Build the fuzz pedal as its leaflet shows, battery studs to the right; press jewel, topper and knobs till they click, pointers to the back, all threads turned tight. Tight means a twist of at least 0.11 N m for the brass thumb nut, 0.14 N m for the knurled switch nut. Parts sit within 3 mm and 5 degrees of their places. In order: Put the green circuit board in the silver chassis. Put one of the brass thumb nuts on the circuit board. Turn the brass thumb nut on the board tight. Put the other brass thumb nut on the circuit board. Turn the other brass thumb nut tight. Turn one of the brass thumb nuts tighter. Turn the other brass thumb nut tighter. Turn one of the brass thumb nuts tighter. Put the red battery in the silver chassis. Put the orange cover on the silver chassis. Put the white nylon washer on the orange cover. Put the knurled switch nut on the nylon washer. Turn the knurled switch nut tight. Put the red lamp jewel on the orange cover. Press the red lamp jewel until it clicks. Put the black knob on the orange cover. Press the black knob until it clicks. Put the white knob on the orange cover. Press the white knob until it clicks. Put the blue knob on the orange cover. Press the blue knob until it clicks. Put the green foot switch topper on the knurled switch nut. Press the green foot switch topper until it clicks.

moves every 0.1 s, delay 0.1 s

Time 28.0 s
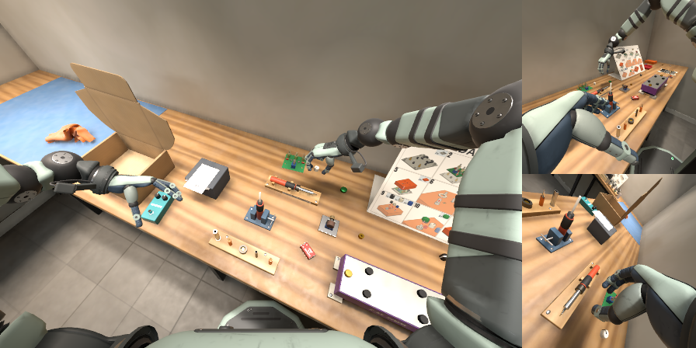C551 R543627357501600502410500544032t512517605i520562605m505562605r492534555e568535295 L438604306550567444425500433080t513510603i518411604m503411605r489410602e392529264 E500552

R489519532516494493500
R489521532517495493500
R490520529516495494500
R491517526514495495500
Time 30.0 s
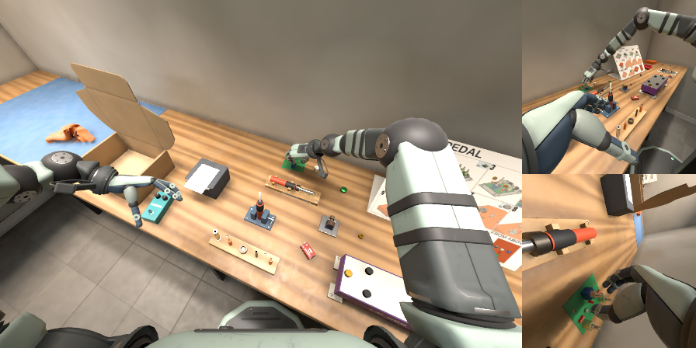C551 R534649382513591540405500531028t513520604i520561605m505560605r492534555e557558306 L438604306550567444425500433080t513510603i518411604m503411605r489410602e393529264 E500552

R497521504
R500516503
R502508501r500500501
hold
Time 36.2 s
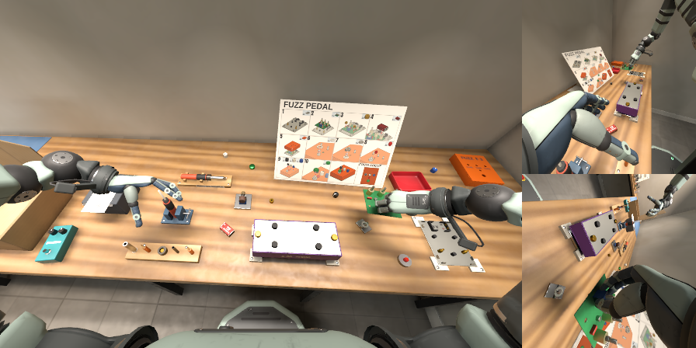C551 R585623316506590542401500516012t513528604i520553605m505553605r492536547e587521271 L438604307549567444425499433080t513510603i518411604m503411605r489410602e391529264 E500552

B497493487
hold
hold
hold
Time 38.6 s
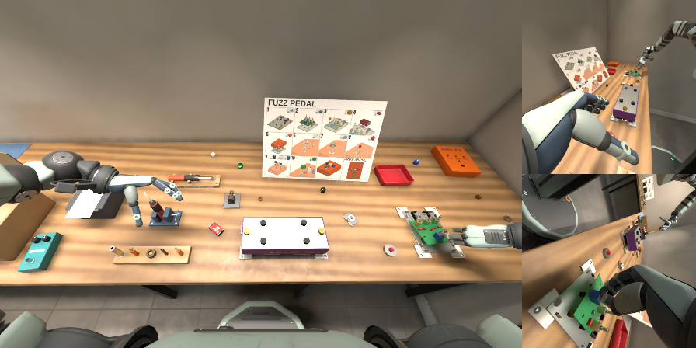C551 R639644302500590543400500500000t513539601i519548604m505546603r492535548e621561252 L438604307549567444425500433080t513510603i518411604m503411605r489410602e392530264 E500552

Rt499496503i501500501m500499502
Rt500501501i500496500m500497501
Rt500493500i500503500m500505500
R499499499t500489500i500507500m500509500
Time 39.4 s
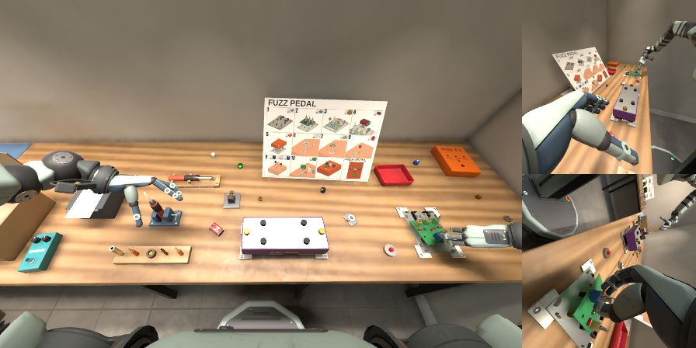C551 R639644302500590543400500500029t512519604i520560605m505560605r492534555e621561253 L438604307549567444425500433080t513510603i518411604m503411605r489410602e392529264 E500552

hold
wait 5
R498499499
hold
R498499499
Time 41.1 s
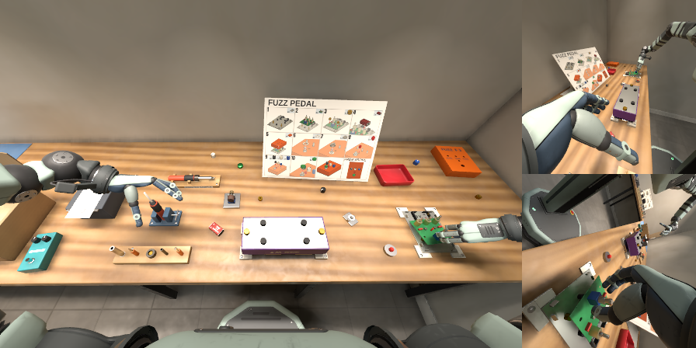C551 R637645304495595531401498489032t512517604i520561605m505562605r492534555e620563257 L438604307549567444425500433080t513510603i518411604m503411605r489410602e392529264 E500552

R498509502
R499510501
R499506500
hold
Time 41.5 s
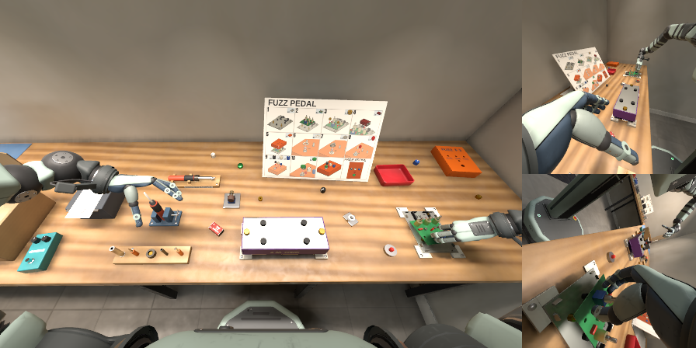C551 R636649305495595530401498488032t512517604i520561605m505562605r492534555e620567258 L438604307549567444425500433080t513510603i518411604m503411605r489410602e392529264 E500552

R499499499
hold
Rt500502500i500499500m500499500
Rt500505500i500496500m500496500
hold
Rt500504500i500496500m500496500
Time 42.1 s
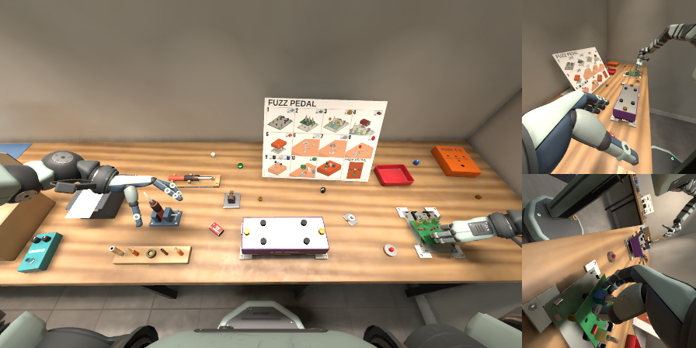C551 R637649305495595530401498488024t512521604i520558605m505558605r492534555e620567258 L438604307549567444425500433080t513510603i518411604m503411605r489410602e392529264 E500552

Rt500504500i500496500m500496500
Ri500496500m500496500
Rt500504500i500496500m500496500
Ri500496500m500496500
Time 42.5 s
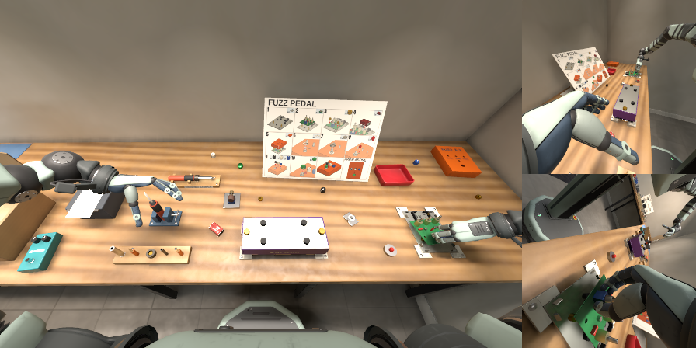C551 R637649305495595530401498488017t513524604i520554605m505554605r492534555e620567258 L438604307549567444425500433080t513510603i518411604m503411605r489410602e392529264 E500552

Rt500504500i500496500m500495500
Rt500503499i500499499m500499499
Rt501511497i499496499m500496498r500500498
Rt502519493i498492497m499493496
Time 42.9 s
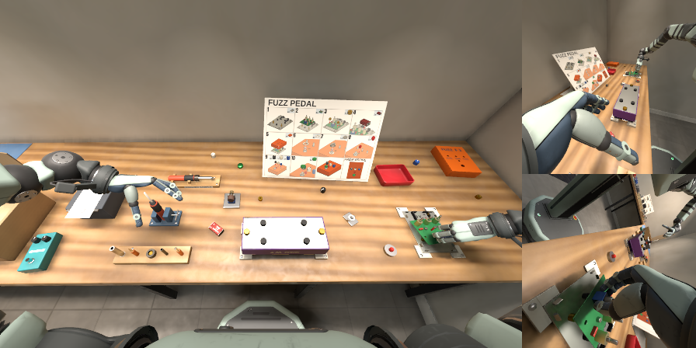C551 R637649305495595530401498488014t512525604i520552605m505553605r492534555e620567258 L438604307549567444425500433080t513510603i518411604m503411605r489410602e392529264 E500552

Rt502520492i498490497m499491496r500500497
Rt502520493m499490496
Rt502519493i499489496r500500498
Rr500500498
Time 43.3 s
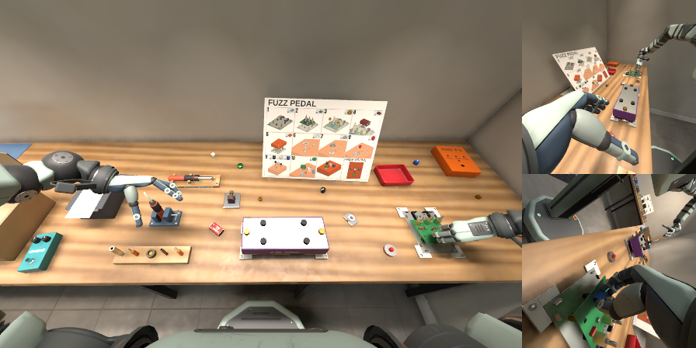C551 R637649305495595530401498488010t514529604i520550605m504553605r492534552e620567258 L438604307549567444425500433080t513510603i518411604m503411605r489410602e392529264 E500552

Rt500514495i499493498r500500498
R499498499r500500498
R499493499501501500500r500501498
R499488498502501500500t499514495r500501498
R500490497504503500500
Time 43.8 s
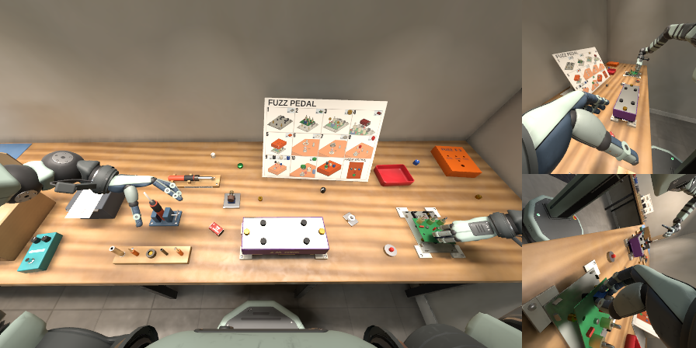C551 R636647305495595530401498489010t514528604i520550605m504552605r492534549e620565257 L438604307549567444425500433080t513510603i518411604m503411605r489410602e392529264 E500552

R500495496505504499500
R500498496506505499500t499516494i498492497r500501499
R500498496506505500500t499517494m500489495
R500499496505505500500r500501499
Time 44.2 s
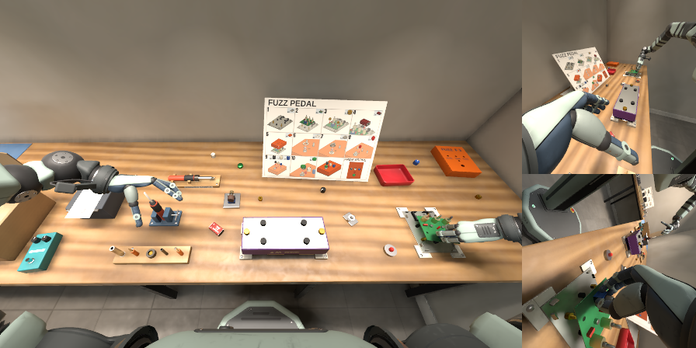C551 R637645304498593538400500495010t513529604i520550605m504553605r492535548e621563255 L438604307549567444425500433080t513510603i518411604m503411605r489410602e392529264 E500552

R500499496504504500500
R500498497503502500500
hold
hold
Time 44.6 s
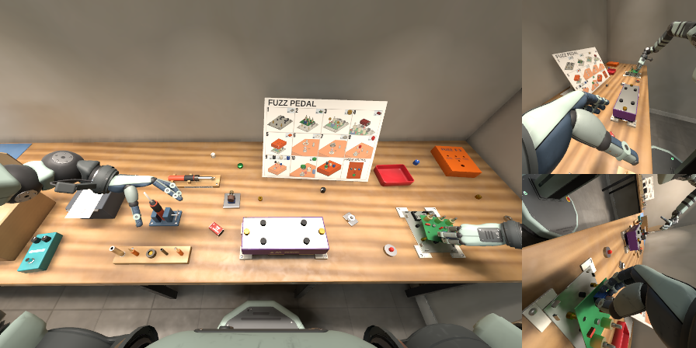C551 R638645304500591542400500500010t513529604i519550605m504553605r492536547e621562254 L438604307549567444425500433080t513510603i518411604m503411605r489410602e392529264 E500552

hold
R499500499500498500500
R499502499500495500500
R499503498501493500500
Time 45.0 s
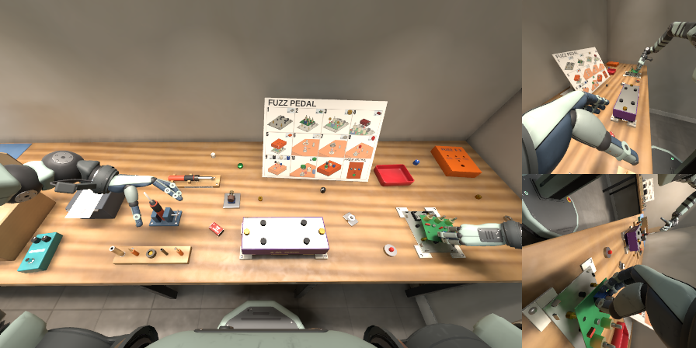C551 R637646304498591542400500496010t513529604i519550605m504553605r492536547e621563254 L438604307549567444425500433080t513510603i518411604m503411605r489410602e392529264 E500552

R499503498501492500500
R500502498501492500500
R500502497501493500500t498516494
R500502497500494500500
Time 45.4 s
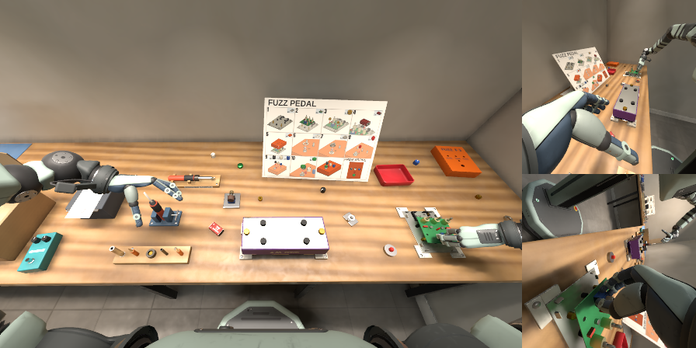C551 R637647303493590543401500485010t513529604i519550605m504553605r492536547e622567253 L438604307549567444425500433080t513510603i518411604m503411605r489410602e392529264 E500552

R499501498500494500500
hold
hold
hold
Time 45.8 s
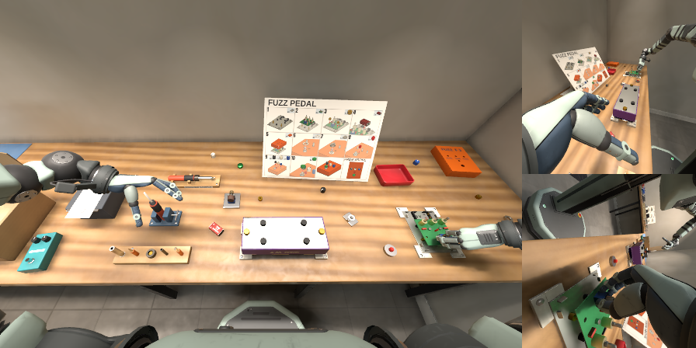C551 R637648303491590542402499479010t512529604i519550605m504553605r492536547e622569254 L438604307549567444425500433080t513510603i518411604m503411605r489410602e392529264 E500552

R499499499501501500500m501488494
R500501499501502500500
R500503498501503500500
R500503498
R499503499
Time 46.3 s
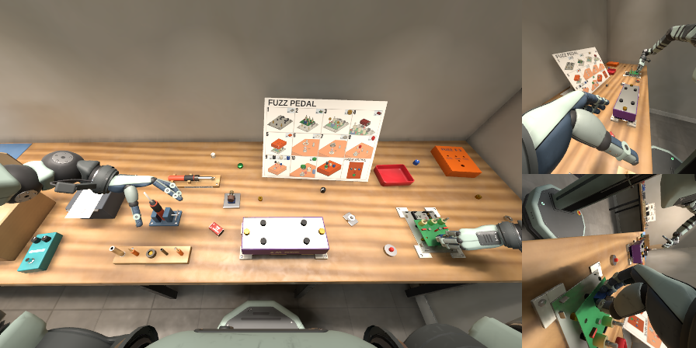C551 R638649303492590544402499482010t512528604i519550605m506553605r492536547e622569253 L438604307549567444425500433080t513510603i518411604m503411605r489410602e392529264 E500552

R499503499
R499503499
R499503499
R499504499
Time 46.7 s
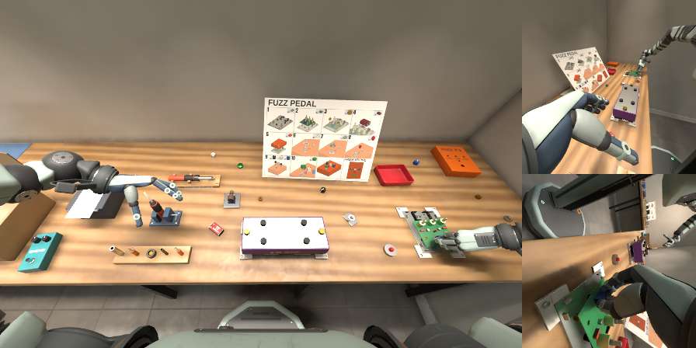C551 R638651303492589544402500482010t510529604i519549605m506554605r492536547e622570253 L438604307549567444425500433080t513510603i518411604m503411605r489410602e392530265 E500552

R500499499
R500498500t502516494i499494498
R499499500
hold
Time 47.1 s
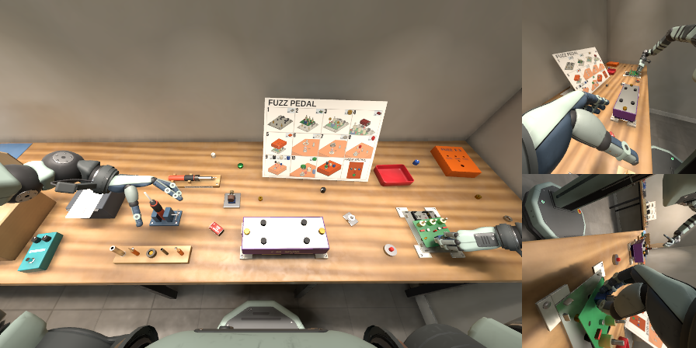C551 R638651303492590544402500482010t510529604i519549605m506554605r492536547e622570253 L438604307549567444425500433080t513510603i518411604m503411605r489410602e392530265 E500552

hold
Rt503516494m499486493
hold
R499499499500501501500
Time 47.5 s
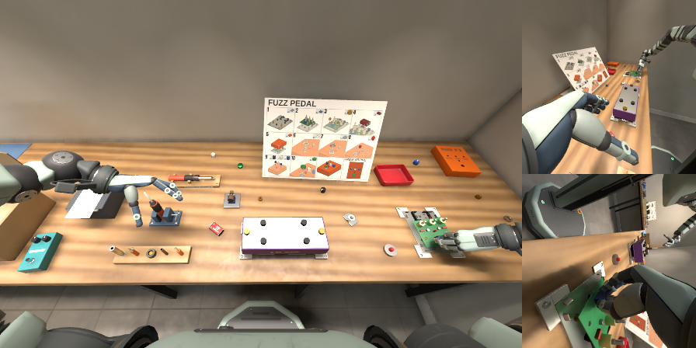C551 R638651303492590544402500483010t510529604i519549605m507554605r492536547e622570253 L438604307549567444425500433080t513510603i518411604m503411605r489410602e392530264 E500552

R499499498500503501500
R499499498500503500500
R498499498500503500500t504516494m498486493
R498499498500503500500
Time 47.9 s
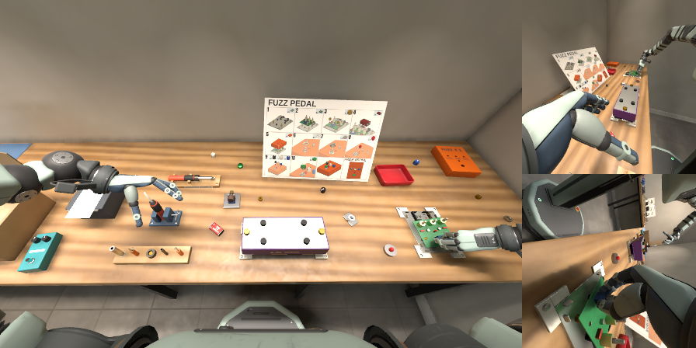C551 R638651302493590544401499487010t510529604i519549605m506554605r492536547e622569253 L438604307549567444425500433080t513510603i518411604m503411605r489410602e392529264 E500552

R499499498500502500500
R499499498500502500500
R499499498500502500500
hold
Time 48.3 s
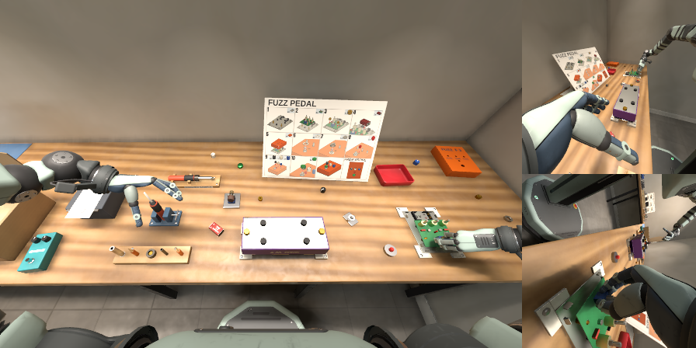C551 R638651302495590544401499490010t512528604i519549605m506553605r492536547e622568253 L438604307549567444425500433080t513510603i518411604m503411605r489410602e392529264 E500552

hold
hold
R499499499499500501500
R499499499498500502500
R500500499497500502500
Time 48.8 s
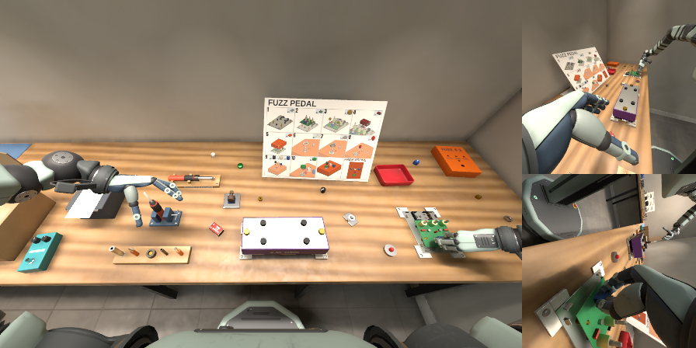C551 R637651302493590542401497490010t512528604i519549605m506553605r492536547e622569252 L438604307549567444425500433080t513510603i518411604m503411605r489410602e392529264 E500552

R500500500497500503500
R500500500497500503500
R500499499497501502500
R499500499498501501500
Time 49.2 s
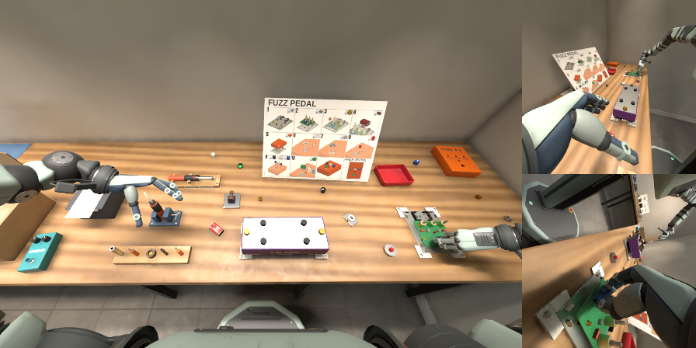C551 R638651302490592539401493490010t512528604i519549605m506553605r492536547e622572252 L438604307549567444425500433080t513510603i518411604m503411605r489410602e392529264 E500552

R499502499499500501500t504517494
hold
R499498499
hold
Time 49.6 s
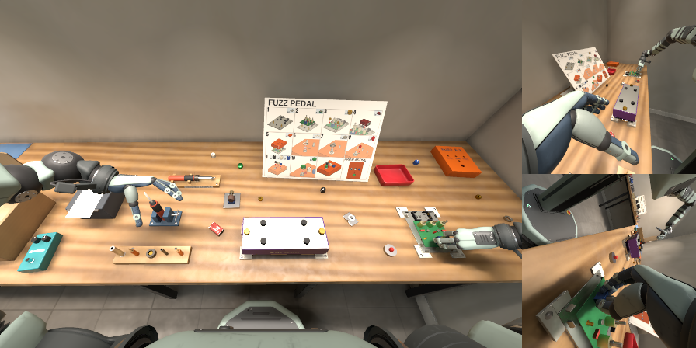C551 R638652302489592537401492490010t512528604i519549605m506553605r492536547e622572252 L438604307549567444425500433080t513510603i518411604m503411605r489410602e392529264 E500552

R499499499
hold
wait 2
Rt503514495i499495498m499488494
Rt501506498i500498499m499495498
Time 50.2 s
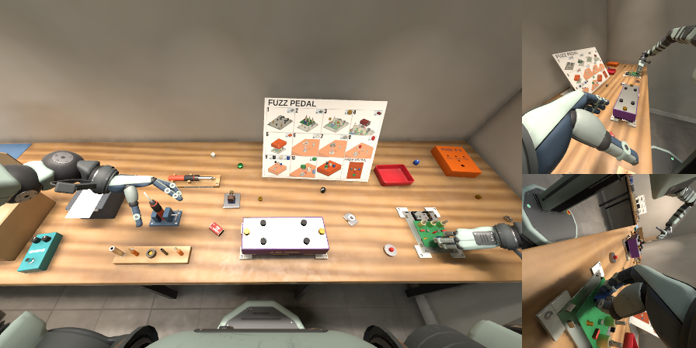C551 R638652302489592537401492490010t512528604i519549605m506553605r492536547e622572252 L438604307549567444425500433080t513510603i518411604m503411605r489410602e392529264 E500552

Rt500499500i500501500m500501500
hold
hold
Rt500499500i500502500m500501500
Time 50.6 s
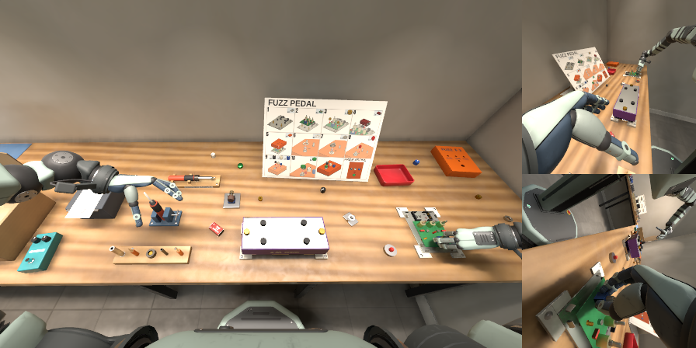C551 R638652302489592537401492490013t512526604i519550605m506555605r492536547e622572252 L438604307549567444425500433080t513510603i518411604m503411605r489410602e392529264 E500552

Rt500498500i500504500m500502500
Rt501494500i500509500m500506499r500499502
Ri500510501m500505500r500499504
Ri500506500m500502500r500498505
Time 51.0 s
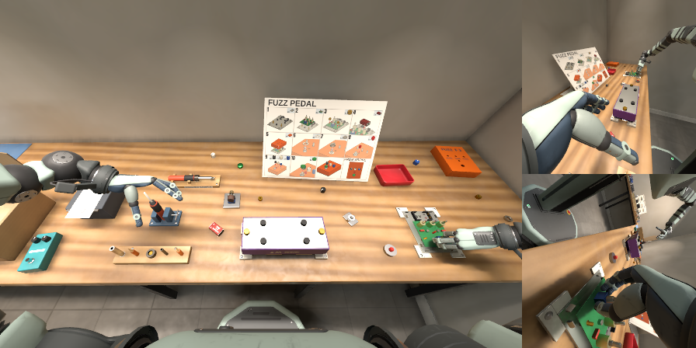C551 R638652302489592537401492490024t512522604i519558605m506560605r492535549e622572252 L438604307549567444425500433080t513510603i518411604m503411605r489410602e392529264 E500552

Ri500502500r500499505
R499497499r500499504
R499495499r500500503
R499487499
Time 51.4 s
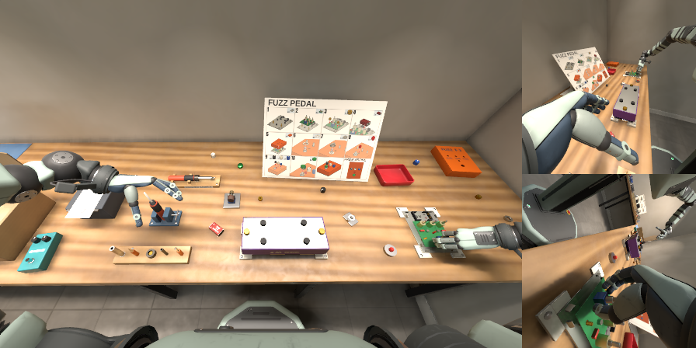C551 R638651302489592537401492490027t512520604i519560605m505559605r492534554e622572252 L438604307549567444425500433080t513510603i518411604m503411605r489410602e392529264 E500552

R499479499
R499477499
R499479499
R499487498
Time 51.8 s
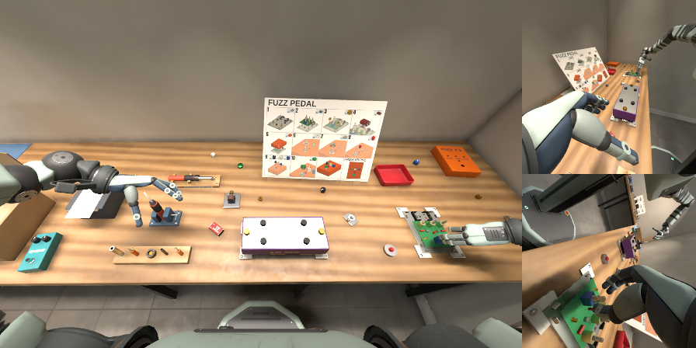C551 R638642303489592537401492490027t512520604i519560605m505559605r492534555e622568251 L438604307549567444425500433080t513510603i518411604m503411605r489410602e392529264 E500552

hold
R499499499
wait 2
Rt500497501i500503501m500498499
Rt500489502i499512502m499488491
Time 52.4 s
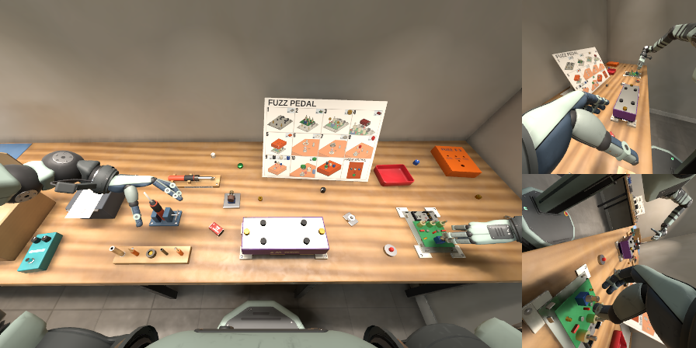C551 R638641302489592537401492490028t512519604i520560605m505559605r492534555e622567251 L438604307549567444425500433080t513510603i518411604m503411605r489410602e392530264 E500552

Rt500479501i496522501m499478476
Rt500475499i495524498m500482466
Rt500480498i494517497m501491470
Rm501500484
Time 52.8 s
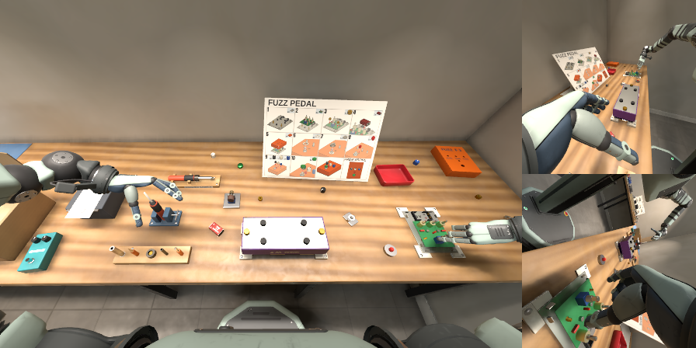C551 R638641302489592537401492490055t512494605i514587605m505537570r492534555e622567251 L438604307549567444425500433080t513510603i518411604m503411605r489410602e392529264 E500552

Rm500499493
Ri500501500m500499497
hold
hold
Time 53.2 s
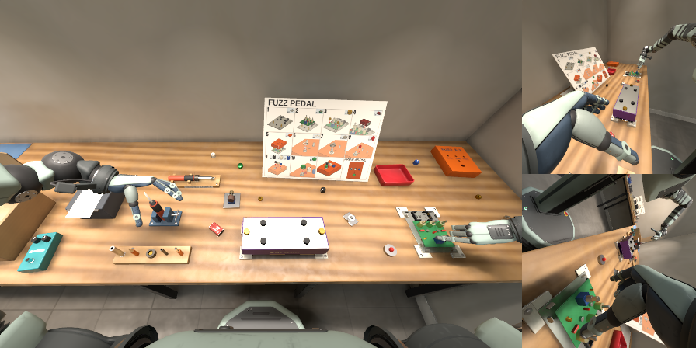C551 R638641302489592537401492490060t512490603i513589604m505536563r492534555e622567251 L438604307549567444425500433080t513510603i518411604m503411605r489410602e392529264 E500552

R498498501
R496495506500501499500
R493492514499501499500
R490487523499502498500
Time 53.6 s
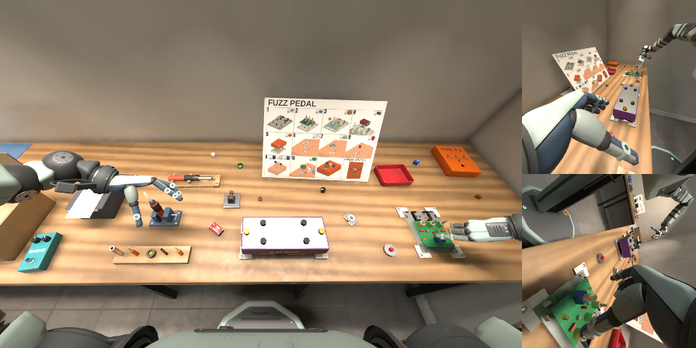C551 R637640306490592537401493491060t512490603i513589604m505536563r492534555e622566253 L438604307549567444425500433080t513510603i518411604m503411605r489410602e392529265 E500552

R484484532499503498500
R478481540498503498500
R471479546498503498500
R462478549498503498500
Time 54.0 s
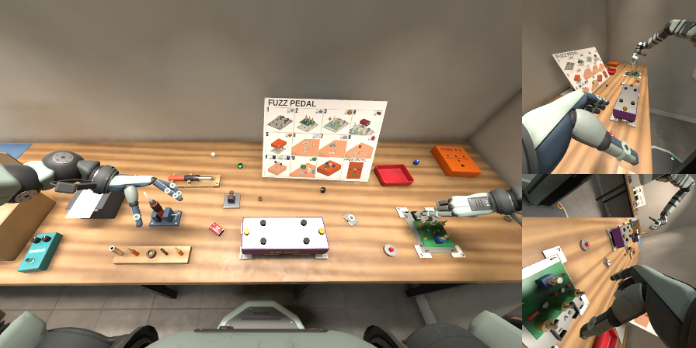C551 R628632323494594534400495496060t512490603i513589604m505536563r492534555e617558263 L438604307549567444425500433080t513510603i518411604m503411605r489410602e392529264 E500552

R452479551497504498500
R442481552497504498500
R433484550497504499500
R424488545496504499500e461484539
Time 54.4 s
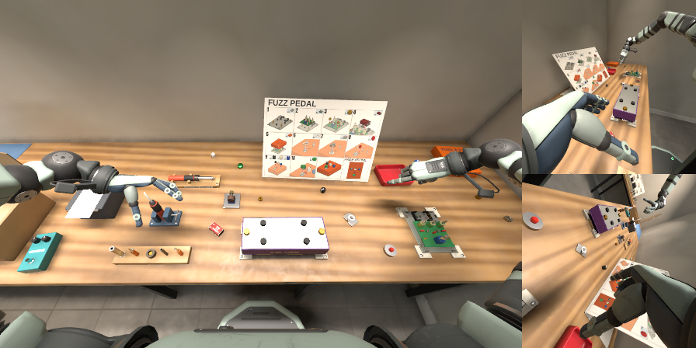C551 R604625346498596530400498502060t512490603i513589604m505536563r492534555e605548277 L438604307549567444425500433080t513510603i518411604m503411605r489410602e392529264 E500552

R417494538495503500500
R412499530495502500500
R408505521494502501500
R408509510494503501500e450495526
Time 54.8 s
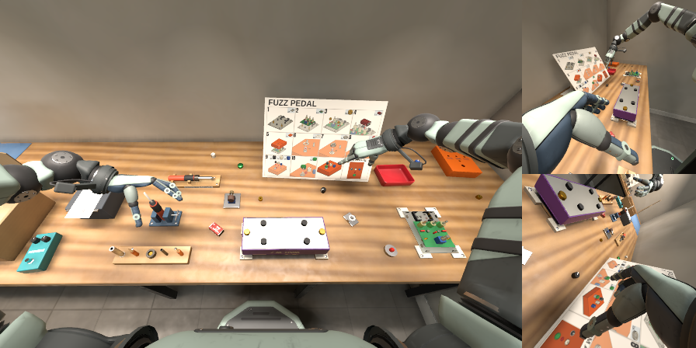C551 R566624360499598521400498506060t512490603i513589604m505536563r492534555e586543292 L438604307549567444425500433080t513510603i518411604m503411605r489410602e392529264 E500552

R411513501493502500500e448497522
R416516493493501500500e451501518
R422519486494501501500e455504514
R433518482494502501500e460505510
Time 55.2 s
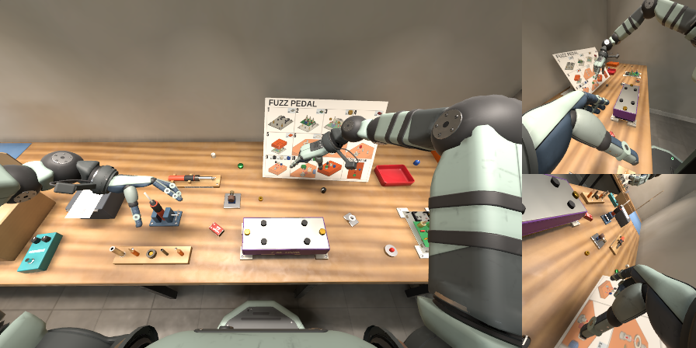C551 R529632358500600510400499509060t512490603i513589604m505536563r492534555e564542300 L438604306550567444425500433080t513510603i518411604m503411605r489410602e393529264 E500552

R442517479494501500500
R451516478495500500500
R462514480496500500500
R474510485497501500500
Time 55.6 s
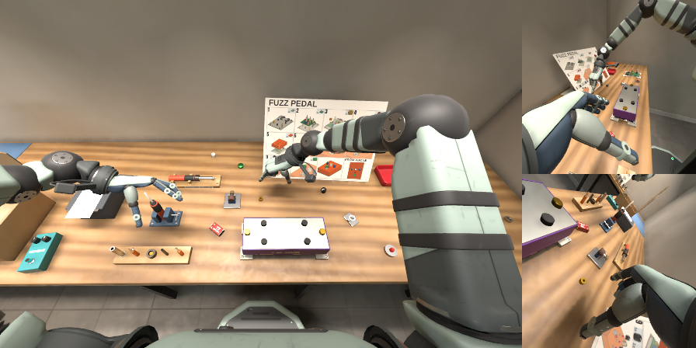C551 R506639349500600502400500510060t512490603i513589604m505536563r492534555e551544302 L438604306550567444425500433080t513510603i518411604m503411605r489410602e393529264 E500552

R484506489
R493502494
hold
hold
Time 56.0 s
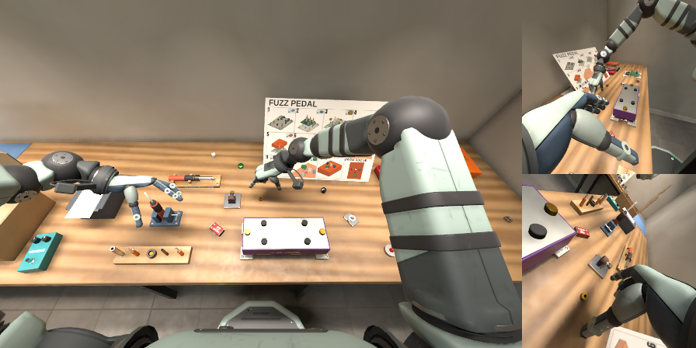C551 R501641346500600500401500511060t512490603i513589604m505536563r492534555e548544302 L438604307550567444425500433080t513510603i518411604m503411605r489410602e393529264 E500552

hold
hold
R502500499
R503500499
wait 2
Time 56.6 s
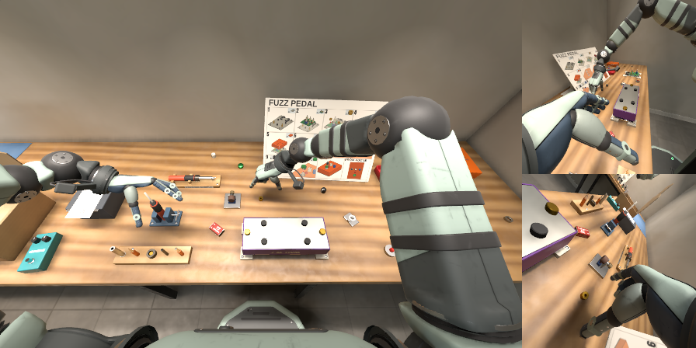C551 R502641346500600500401500511060t512490603i513589604m505536563r492534555e548544302 L438604307550567444425500433080t513510603i518411604m503411605r489410602e393529264 E500552

hold
R501503499t501507501i500497501
R501507498t501511501i500494501
R501508498t500513501i499491501
R500507499t500512500i500490500
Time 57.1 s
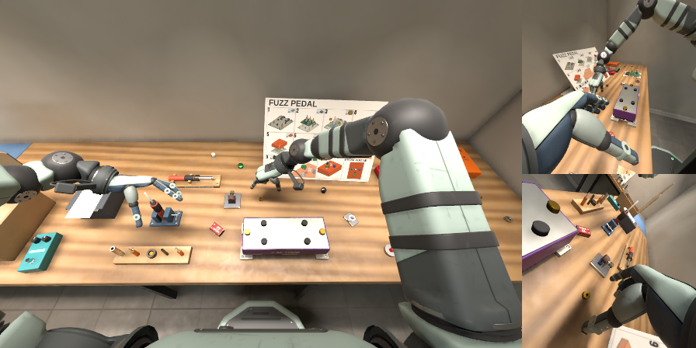C551 R502643346500600500401500511049t513498604i513584605m505536563r492534555e548546303 L438604307550567444425500433080t513510603i518411604m503411605r489410602e393529264 E500552

Rt500511500i500490500
Rt500511500i500490500
R501499499t500507500i500490500
hold
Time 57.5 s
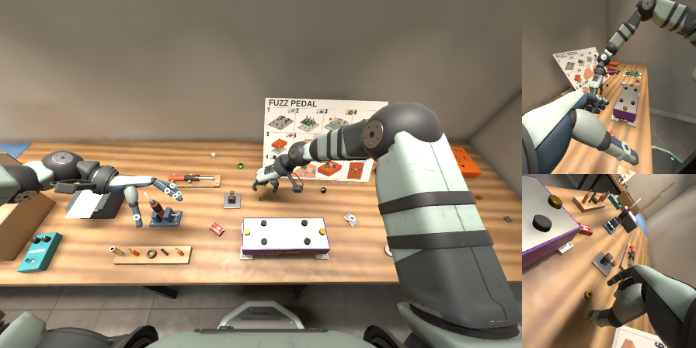C551 R502645346500600500401500511029t513512605i513571605m505536563r492534555e548547303 L438604306550567444425500433080t513510603i518411604m503411605r489410602e393529264 E500552

Ri500495500
Rt500502500i500495500
Rt500503500
Rt500505500i500495500m500500499
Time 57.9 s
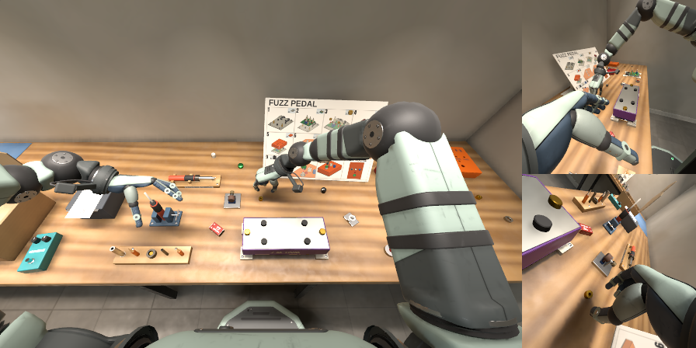C551 R502645346500600500401500511023t513515604i513563605m505536563r492534555e548547303 L438604307550567444425500433080t513510603i518411604m503411605r489410602e393529264 E500552

R500501499t500501500i500499500
R496508498499499500500t500502500i500498500
R492515497t500504499i500496499
R492520497t500501500i500499500m500500501
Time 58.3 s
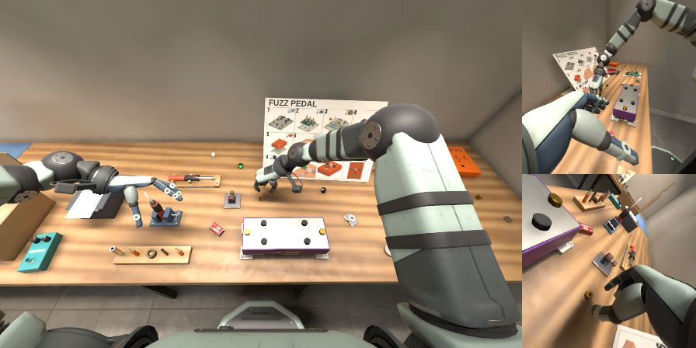C551 R500648346500600499400500510018t513518604i513561605m505536562r492534555e546550304 L438604307550567444425500433080t513510603i518411604m503411605r489410602e393529264 E500552

R494520497t500504500i500497500m500501500
R497518497t500511498i501490498m500500498r500500498
R499514499t500501500i500499500m500501500r500500501
R501508499t500496501i500504501m500500501r500500501
